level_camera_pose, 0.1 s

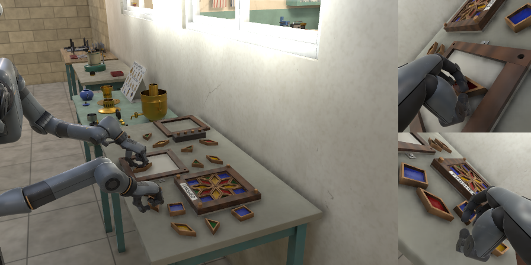R -171 685 1048, 17 98 12, 80 -21 57, 4, tips 17 32 108, 25 60 109, 6 44 75, -13 40 67. L -273 710 1400, 8 100 -1, -100 8 5, 0, tips 17 -38 107, 25 -54 108, 6 -45 63, -14 -43 56. Base. Camera 1547, -1 37 93, 100 2 0
R457671512517598512580479557004t500500500i500500500m500500500r500500500 L432678600508600499400508505000t500500500i500500500m500500500r500500500 B500500500

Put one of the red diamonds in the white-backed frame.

R456671518516598512579479558004 Lt500502500i500499500
